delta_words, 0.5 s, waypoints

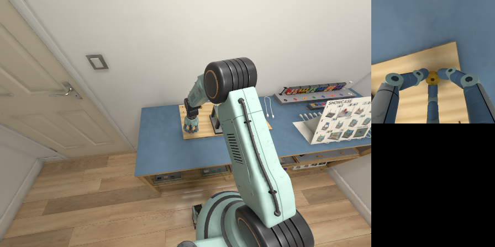R 37 712 480, 0 100 0, -78 1 62, 18, tips 0 -17 146, 14 8 146, -16 8 146. Base. Head -7 53. Camera 764, 0 80 60, 100 0 0

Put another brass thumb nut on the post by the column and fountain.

R right 56 up 112 away 9 ccw 15 close 15t500514493i482490490m518490490 B500500500
